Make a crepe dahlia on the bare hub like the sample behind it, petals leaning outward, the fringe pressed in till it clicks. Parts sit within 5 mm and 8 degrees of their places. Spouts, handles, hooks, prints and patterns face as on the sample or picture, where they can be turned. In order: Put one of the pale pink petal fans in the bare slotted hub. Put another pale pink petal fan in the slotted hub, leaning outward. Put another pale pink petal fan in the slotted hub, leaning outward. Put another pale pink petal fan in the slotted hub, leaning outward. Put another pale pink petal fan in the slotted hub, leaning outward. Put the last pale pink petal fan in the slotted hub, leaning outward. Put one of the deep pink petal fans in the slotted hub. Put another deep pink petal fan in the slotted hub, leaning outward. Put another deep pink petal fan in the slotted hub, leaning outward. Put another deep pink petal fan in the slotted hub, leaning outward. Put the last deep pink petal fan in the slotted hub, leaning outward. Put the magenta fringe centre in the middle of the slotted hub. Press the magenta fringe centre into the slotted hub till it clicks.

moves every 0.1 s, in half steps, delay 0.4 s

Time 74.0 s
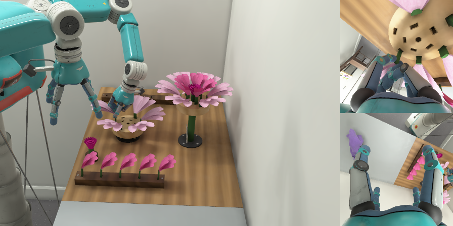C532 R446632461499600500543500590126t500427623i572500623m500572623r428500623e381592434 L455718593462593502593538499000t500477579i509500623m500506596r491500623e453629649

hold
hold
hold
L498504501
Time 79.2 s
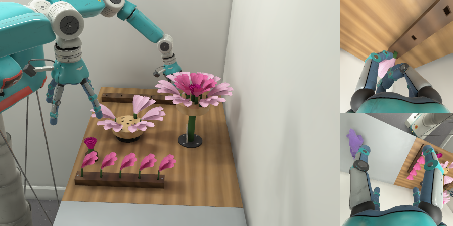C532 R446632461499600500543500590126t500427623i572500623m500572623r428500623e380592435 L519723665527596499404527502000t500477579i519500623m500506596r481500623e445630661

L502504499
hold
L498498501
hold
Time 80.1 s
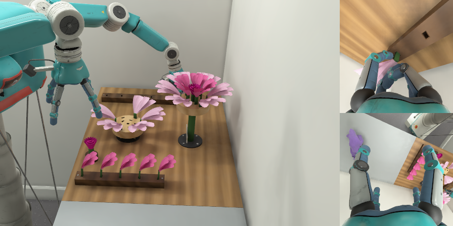C532 R446632461499600500543500590126t500427623i572500623m500572623r428500623e381592435 L523729666527596500404527501000t500477579i519500623m500506596r481500623e448639655

hold
hold
hold
Li489500498r510500499
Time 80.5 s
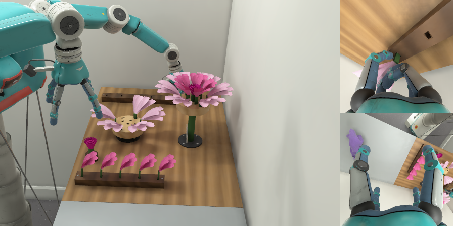C532 R446632461499600500543500590126t500427623i572500623m500572623r428500623e381592435 L524731666528596500404528501000t500477579i519500623m500506596r481500623e448641654

hold
Li489500497r511500498
Li488500496r512500496
L498498501i488500495r513500495
Li488500495r513500494
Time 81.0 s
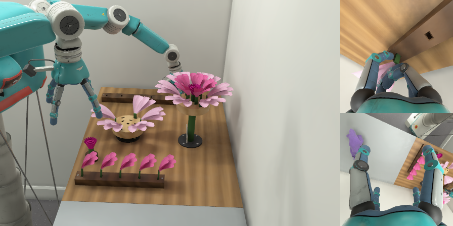C532 R446632461499600500543500590126t500427623i572500623m500572623r428500623e381592435 L524731666528596500404528501000t500477579i513500623m500506596r487500623e448641654

hold
Li488500494
hold
hold
L498492501
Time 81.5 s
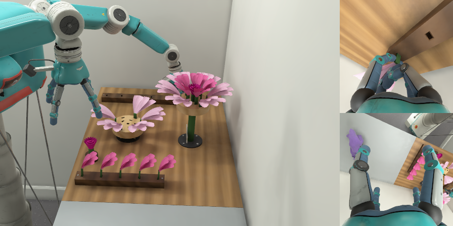C532 R446632461499600500543500590126t500427623i572500623m500572623r428500623e381592435 L524731666528596500404528501000t500477579i510500623m500506596r490500623e448641654

L498484501
L497470499
L494458497500502500500
L476448492499508498500
L454442485498516496500
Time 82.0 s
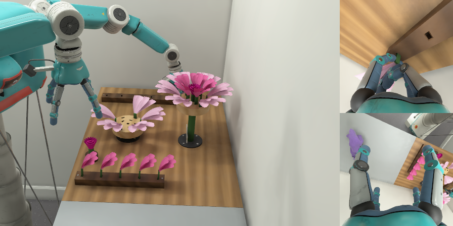C532 R446632461499600500543500590126t500427623i572500623m500572623r428500623e381592435 L524730666528596500404528501000t500477579i510500623m500506596r490500623e448640655

L427442477500524496500e452410554
L407446469499532494500e438410554
L392448461496536493500
L386450458496540493500
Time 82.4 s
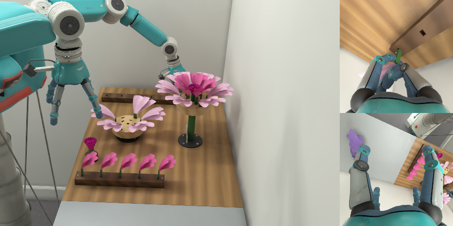C532 R446632461499600500543500590126t500427623i572500623m500572623r428500623e381592435 L519720664529596498405530507000t500477579i510500623m500506596r491500623e443627663

L389448459496544493500
L395452458495548496500
L414462456495558498500
L435472457495570498500
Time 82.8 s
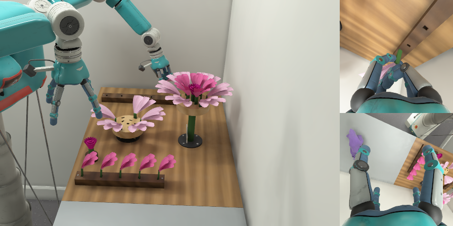C532 R446632461499600500543500590126t500427623i572500623m500572623r428500623e381592434 L497709656533594490411535530000t500477579i510500623m500506596r491500623e428610674

L455480460497578499500
L471486461498582501500
L479490459498588501500
L479490455497598499500
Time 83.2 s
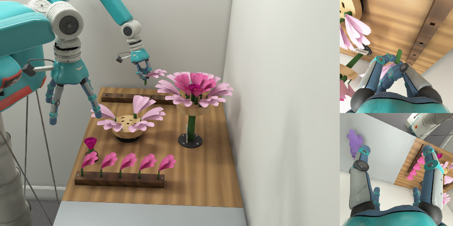C532 R446632461499600500543500590126t500427623i572500623m500572623r428500623e381592434 L479701646528592474433539563000t500477579i510500623m500506596r491500623e415601678

L479488450499606498500
L479490450500608500500
L479490450500610500500
L479490450498610501500e556516469
